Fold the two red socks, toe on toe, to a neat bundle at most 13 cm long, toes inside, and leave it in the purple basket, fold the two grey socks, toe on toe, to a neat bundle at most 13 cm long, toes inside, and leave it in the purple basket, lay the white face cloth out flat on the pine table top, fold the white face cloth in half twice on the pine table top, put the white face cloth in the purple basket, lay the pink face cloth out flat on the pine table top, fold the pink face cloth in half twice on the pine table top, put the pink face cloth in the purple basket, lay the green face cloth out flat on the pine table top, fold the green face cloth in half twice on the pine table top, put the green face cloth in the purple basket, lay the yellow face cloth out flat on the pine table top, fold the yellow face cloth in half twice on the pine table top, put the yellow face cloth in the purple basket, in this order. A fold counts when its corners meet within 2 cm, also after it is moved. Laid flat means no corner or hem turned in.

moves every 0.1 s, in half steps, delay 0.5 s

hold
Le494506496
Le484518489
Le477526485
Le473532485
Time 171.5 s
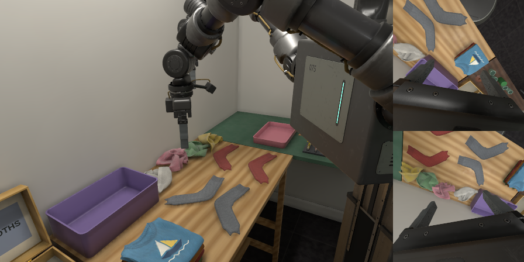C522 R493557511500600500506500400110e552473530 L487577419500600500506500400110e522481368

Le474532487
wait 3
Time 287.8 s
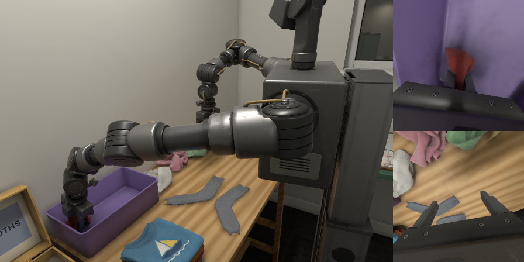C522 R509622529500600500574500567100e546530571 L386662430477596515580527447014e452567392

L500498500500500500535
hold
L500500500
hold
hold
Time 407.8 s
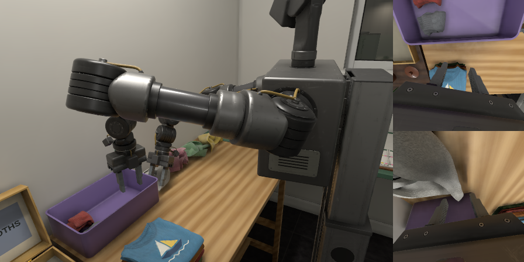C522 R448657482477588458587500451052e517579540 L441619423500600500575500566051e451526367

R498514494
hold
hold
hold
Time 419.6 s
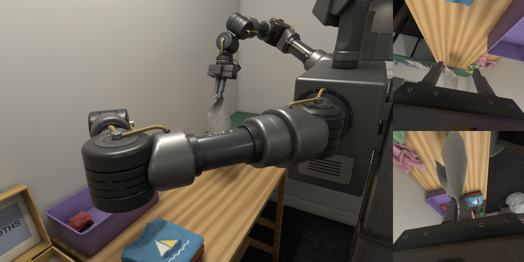C522 R518568499478593470581500441006e587510551 L466607427540571558418500557070e469549330

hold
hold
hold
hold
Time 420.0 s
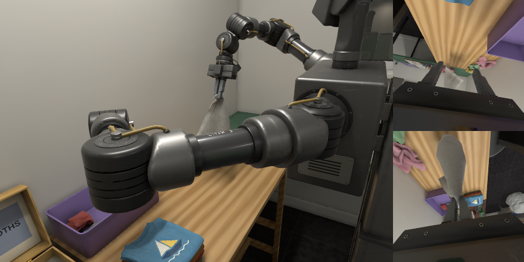C522 R518568499478593470581500441006e587510551 L466607427540571558418500557070e469549330

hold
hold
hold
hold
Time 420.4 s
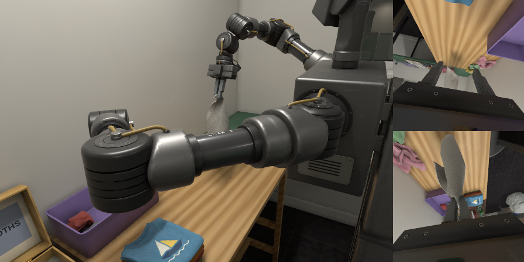C522 R518568499478593470581500441006e587510551 L466607427540571558418500557070e469549330

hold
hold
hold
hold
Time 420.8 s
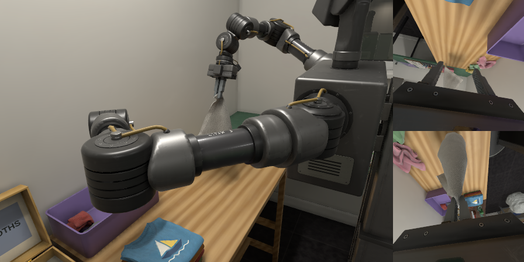C522 R518568499478593470581500441006e587510551 L466607427540571558418500557070e469549330

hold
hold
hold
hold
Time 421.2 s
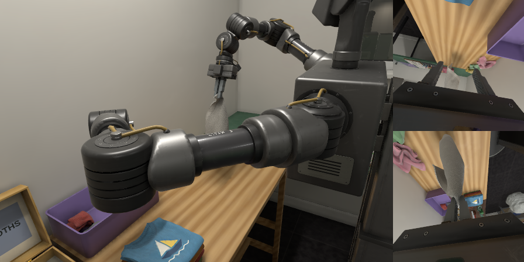C522 R518568499478593470581500441006e587510551 L466607427540571558418500557070e469549330

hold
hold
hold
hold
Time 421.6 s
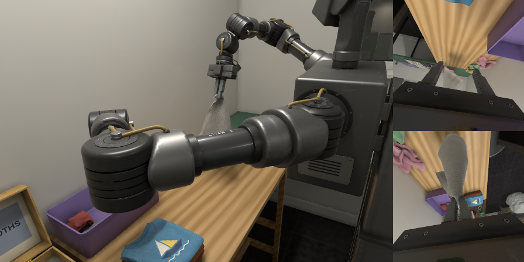C522 R518568499478593470581500441006e587510551 L466607427540571558418500557070e469549330

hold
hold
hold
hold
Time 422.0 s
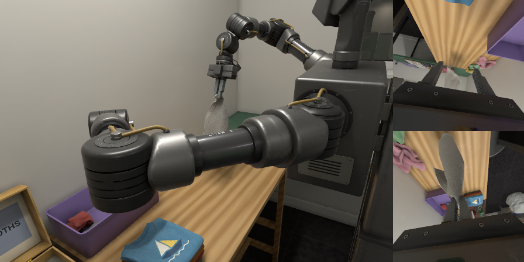C522 R518568499478593470581500441006e587510551 L466607427540571558418500557070e469549330

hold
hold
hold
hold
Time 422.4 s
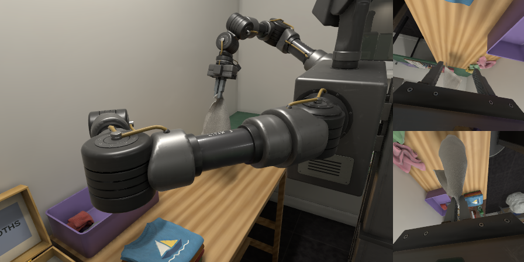C522 R518568499478593470581500441006e587510551 L466607427540571558418500557070e469549330

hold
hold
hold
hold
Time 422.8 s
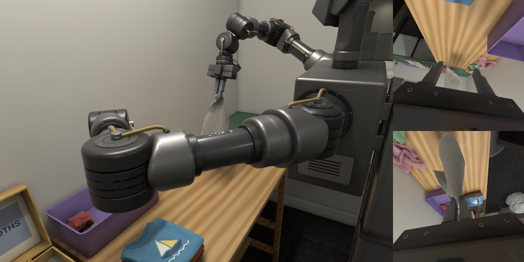C522 R518568499478593470581500441006e587510551 L466607427540571558418500557070e469549330

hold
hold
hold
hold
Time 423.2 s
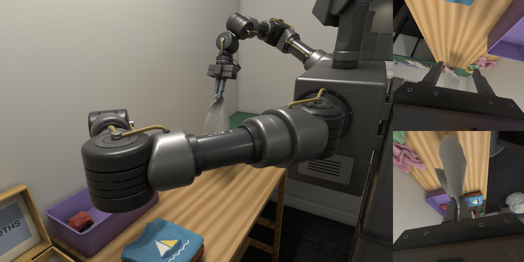C522 R518568499478593470581500441006e587510551 L466607427540571558418500557070e469549330

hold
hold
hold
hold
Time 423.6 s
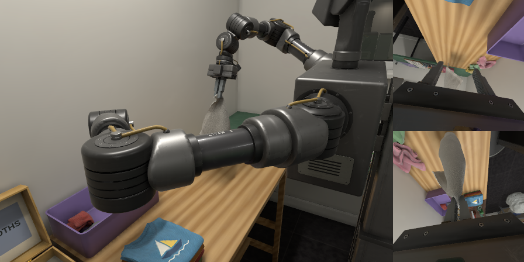C522 R518568499478593470581500441006e587510551 L466607427540571558418500557070e469549330

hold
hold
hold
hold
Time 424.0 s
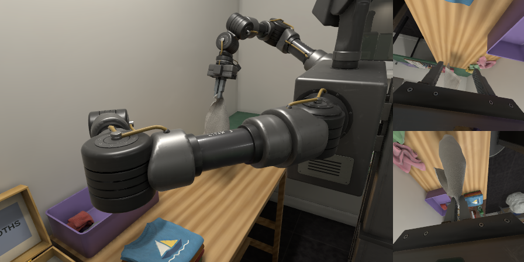C522 R518568499478593470581500441006e587510551 L466607427540571558418500557070e469549330

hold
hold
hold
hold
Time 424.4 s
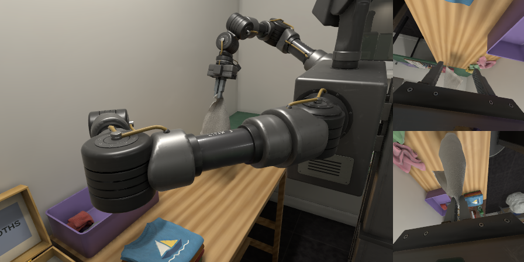C522 R518568499478593470581500441006e587510551 L466607427540571558418500557070e469549330

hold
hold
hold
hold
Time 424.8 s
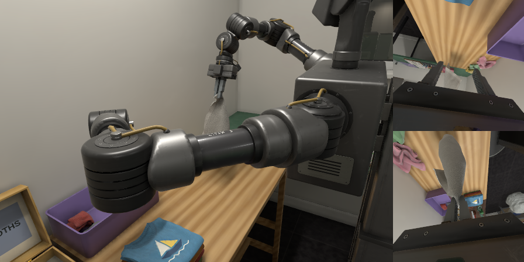C522 R518568499478593470581500441006e587510551 L466607427540571558418500557070e469549330

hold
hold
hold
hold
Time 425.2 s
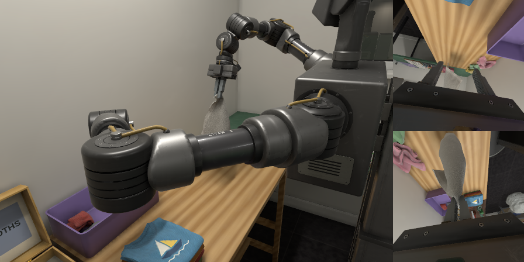C522 R518568499478593470581500441006e587510551 L466607427540571558418500557070e469549330

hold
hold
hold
R500500500500498500500
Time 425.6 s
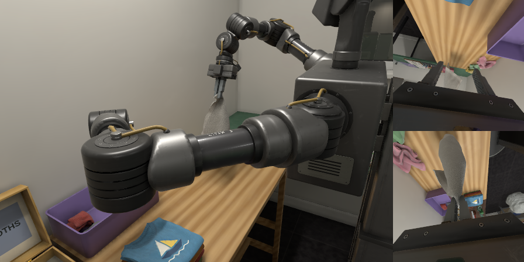C522 R518568499478593470581500441006e587510551 L466607427540571558418500557070e469549330

R502502498500488500500 L502504502
R502504496502476500500 L506506502
R502504492502468500500 L508510504
R502506492502464500500 L510512504
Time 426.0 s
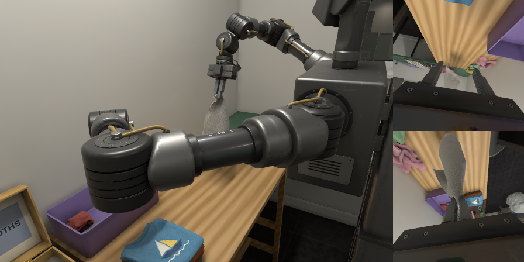C522 R518568499478593470581500441006e587510551 L466607427540571558418500557070e469549330

R502506490502464500500 L510516504
R502508492502464498500 L512518504500498500500
R502508492502466498500 L512518506
R502510490502466500500 L512518506
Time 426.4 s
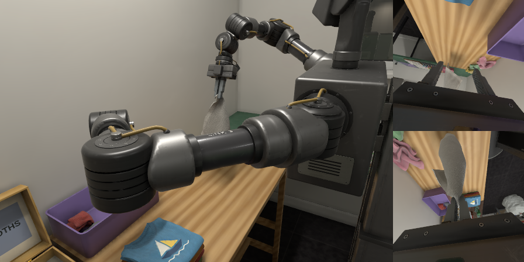C522 R518568499480593468585500447006e586510551 L467607427540571558418500557070e469549330

R500510490502466500500 L514518507
R502510490504466500500e483478473 L516518507
R502510490504464500500e487468470 L514518509
R502510490502464500500e485472469 L514520509
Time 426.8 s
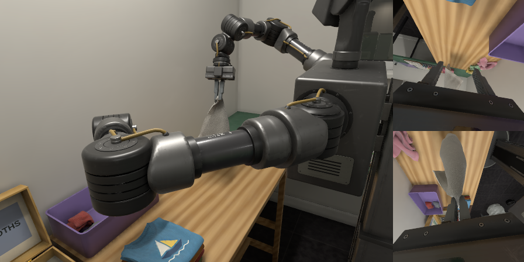C522 R518570497489593466595500469006e583509548 L469610428540571558417500556070e468551330

R502510492502466500500 L514518507
R502512494502466500500 L514518509
R502514494502466500500 L516516511
R502520494502466500500 L520516513
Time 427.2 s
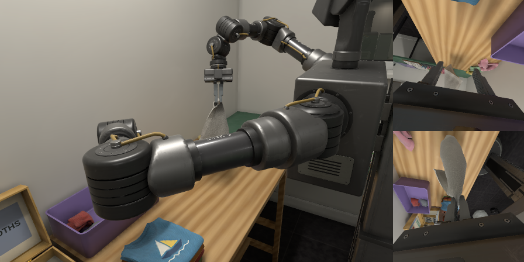C522 R518572495497594466600500492006e579507544 L471614429540571558417500556070e468553331

R502522492502464502500 L519516517
R502526492504464502500 L521516519
R502528492504464502500 L523516521
R502528494502466502500 L525516519
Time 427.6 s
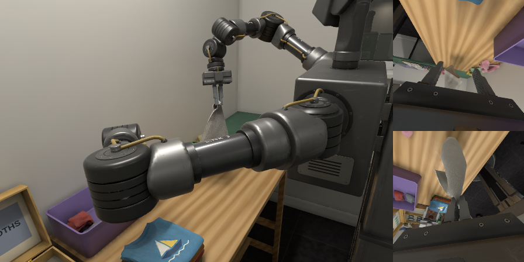C522 R519574493505594468599500516006e576503539 L474618431540571558417500556070e468555332

R500528494502466502500 L523516521
R502528494502466502500 L525516521
R502530494504464502500 L523516521
R502528496502464502500 L523514517
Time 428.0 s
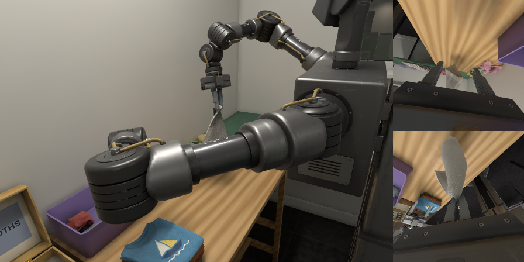C522 R519578492512595471592501539006e571503535 L478621434540571558417500556070e467557334

R500524496502464502500 L521512517
R500522496502466502500 L519512517
R502518496504464502500 L515510515e498500510
R502516498504466502500 L512508510
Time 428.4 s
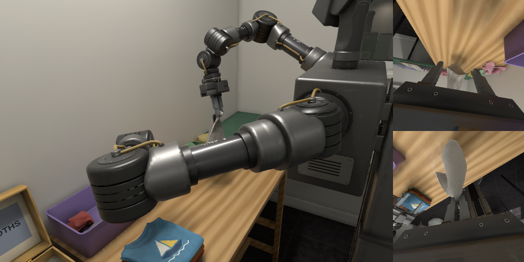C522 R519584491517596476581501559006e567503531 L482624438540571558417500556070e466560337

R500508500502478502500 L508504506
R500504500
hold
hold
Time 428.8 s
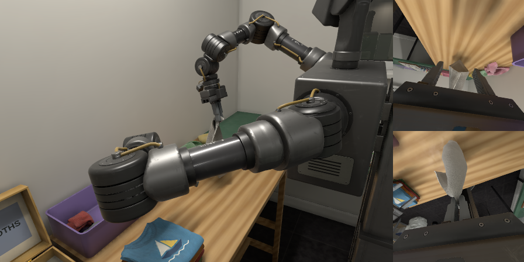C522 R519589490521596482564501577006e563504526 L487627442540571558417500556070e466562340

hold
hold
hold
hold
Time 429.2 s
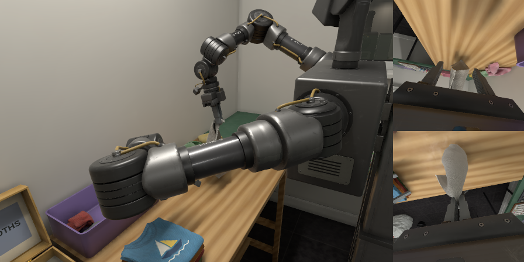C522 R519591490522597487551500586006e561503523 L488628443540571558417500556070e465562342

hold
hold
hold
hold
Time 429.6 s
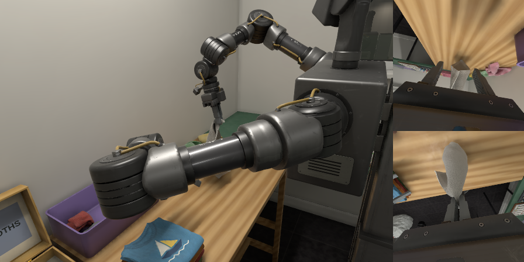C522 R519591490522597487551500586006e561503523 L488628443540571558417500556070e465562342

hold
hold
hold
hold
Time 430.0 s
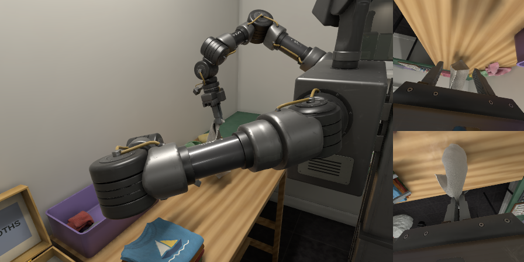C522 R519591490522597487551500586006e561503523 L488628443540571558417500556070e465562342

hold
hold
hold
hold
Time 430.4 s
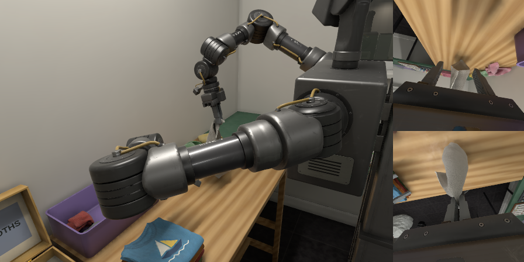C522 R519591490522597487551500586006e561503523 L488628443540571558417500556070e465562342

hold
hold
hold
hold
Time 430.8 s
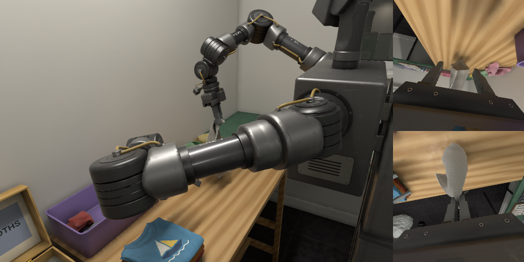C522 R519591490522597487551500586006e561503523 L488628443540571558417500556070e465562342

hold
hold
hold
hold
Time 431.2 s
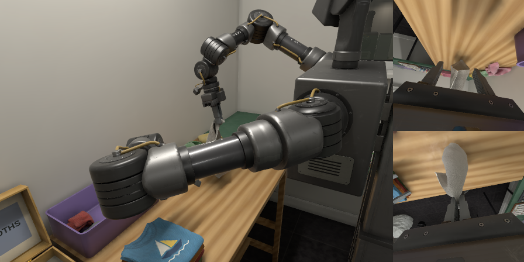C522 R519591490522597487551500586006e561503523 L488628443540571558417500556070e465562342

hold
L507500516506508496496
L515498535510516490500
L520500555514522487500
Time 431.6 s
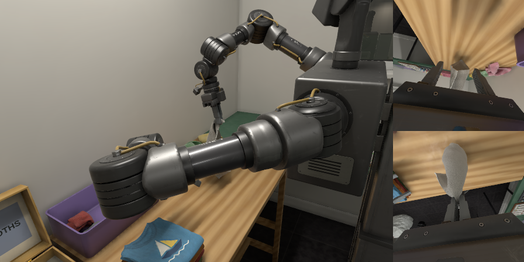C522 R519591490522597487551500586006e561503523 L488628443540571558417500556070e465562342

L524500565514522487496
L527500571514522487500
L529500571514522487496
L530500567514524487500
L528502559514522489496
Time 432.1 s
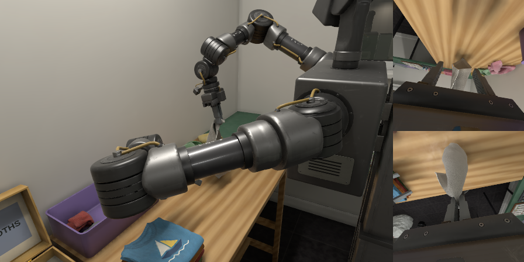C522 R519591490522597487551500586006e561503523 L489628446544568559420500560066e465564345

L524506545
L525510531504504498496
L525512521500500500500
L525516519500500500496
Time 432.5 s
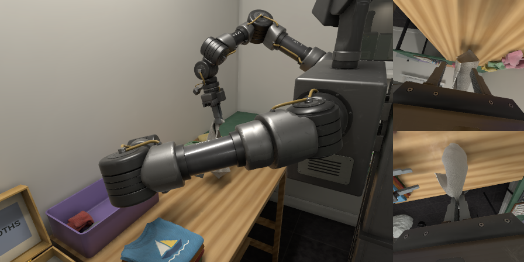C522 R519591490522597487551500586006e561503523 L494628459559557557430501572058e463569359

L523518519
L523518519500500500496e503510520
L521518515
L520516513500500500496
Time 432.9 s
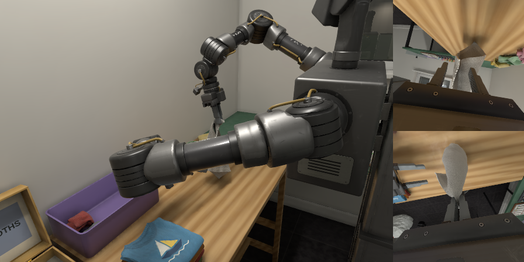C522 R519592490522597487551500586006e561503523 L500629469568550554438500578050e463573370

L518514511
L514510509
L508506504
L504502502
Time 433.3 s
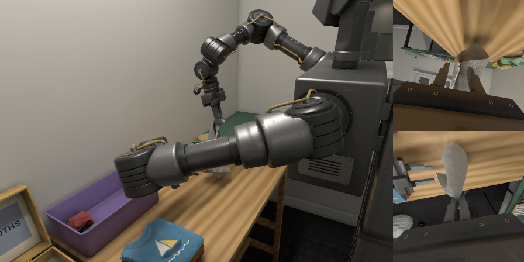C522 R519591490522597487551500586006e561503523 L504633473568550554438500579042e464576374

hold
L500500500500500500497
hold
hold
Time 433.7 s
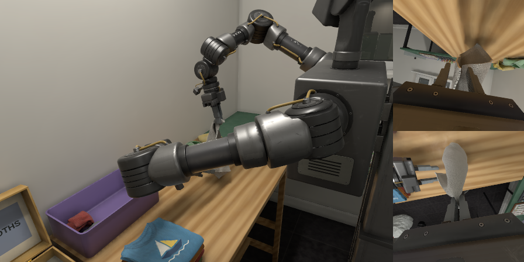C522 R519591490522597487551500586006e561503523 L508635475568550553438500579038e465578377

hold
hold
hold
L502500500500500500496
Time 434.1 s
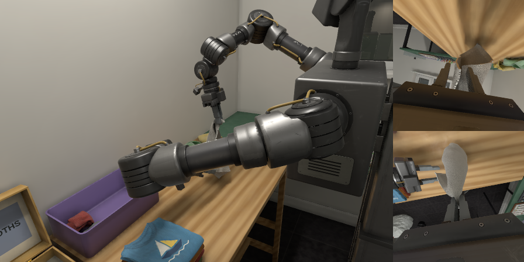C522 R519591490522597487551500586006e561503523 L508636475568550554438500579038e465578377

hold
L500500500500500500496
hold
L500498500500500500496
hold
L500500500500500500496
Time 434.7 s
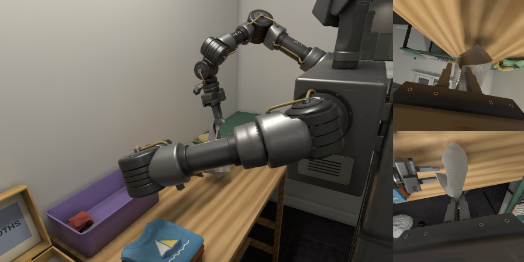C522 R519591490522597487551500586006e561503523 L508636475568550553438500579031e465578377

hold
L500500500500500500496
hold
L502500500500500500496
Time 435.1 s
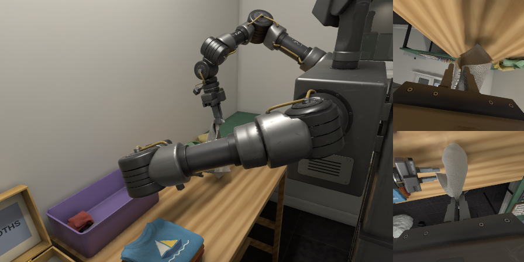C522 R519591490522597487551500586006e561503523 L508636475568550553438500579023e465578377

hold
L500500500500500500497
hold
L500498500500500500497
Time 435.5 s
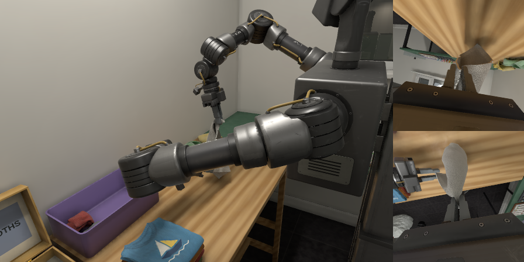C522 R519591490522597487551500586006e561503523 L508636475568550553438500579015e465578377

hold
hold
hold
hold
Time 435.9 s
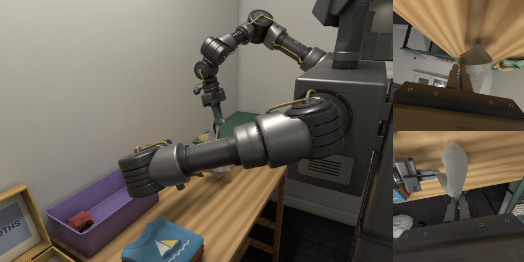C522 R519591490522597487551500586006e561503523 L508636475568550553438500579006e465578377

L500500500500500500506
hold
hold
hold
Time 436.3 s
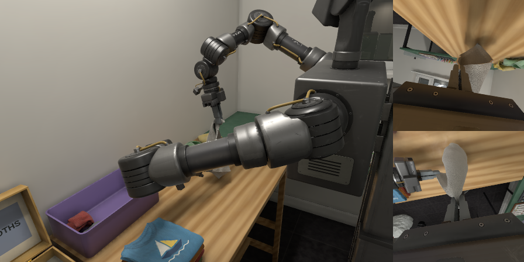C522 R519591490522597487551500586006e561503523 L508636475568550553438500579003e465578377

hold
R506498502502498502500 L496488490492496510500
R510498506504496506500 L493476480483490517500
R516496509504496508500 L487460470479488523500
R520496511504498508500 L487452464477488523500
R522496511504498508500 L487444462477488523500
R522498513504498508500 L487440460477488523500
R522498513506496506500 L487440462479488523500e492412494
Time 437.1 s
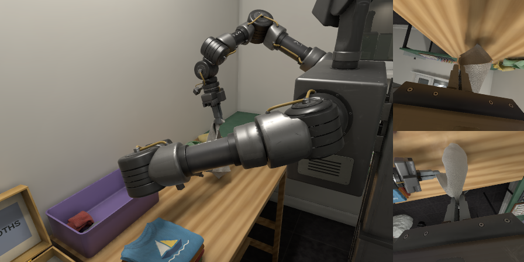C522 R520591490522597487551500586006e561503523 L508635475567552553438501578003e465577377

R522498511504496508500 L489440466477488523500e496410508
R522502507502496510500 L499442470475488523500
R522506505497496514500 L507442474475490521500
R524512503497494514500 L511444478475490519500
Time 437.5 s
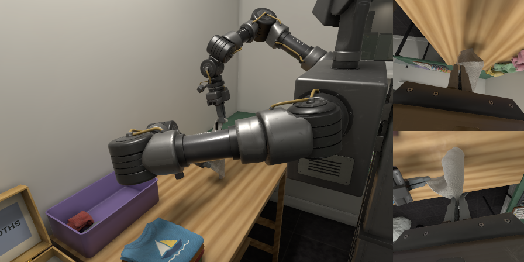C522 R523591492517598490550500587006e565501527 L505626468553569550431501572003e462565372

R524514503495494516500 L511442480473490519500
R522516501495494516500 L513442478473490519500
R520514499495494514500 L513446476473492519500
R518512499497494514500 L509454480473490519500e534416551
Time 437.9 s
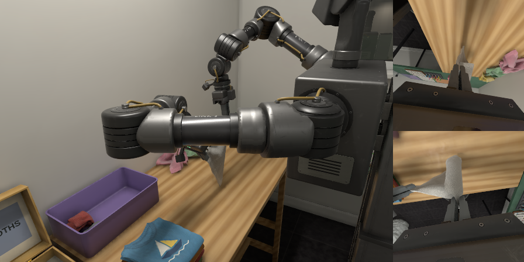C522 R527591494512599493548500588006e570499531 L503616462539581543426500567003e461548373

R514510499497494514500 L505464482475490519500e538418549
R508506500498496510500 L502478488484494513500e529444533
L500490494e513474514
hold
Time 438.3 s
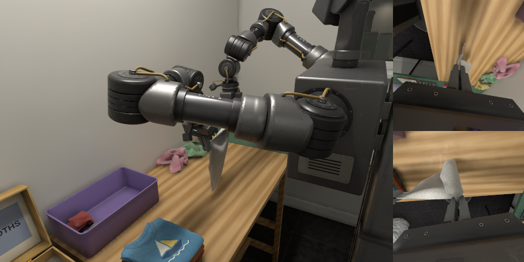C522 R532594494501600491544508589006e576501538 L506603457522593529420501560003e464532382

hold
hold
hold
hold
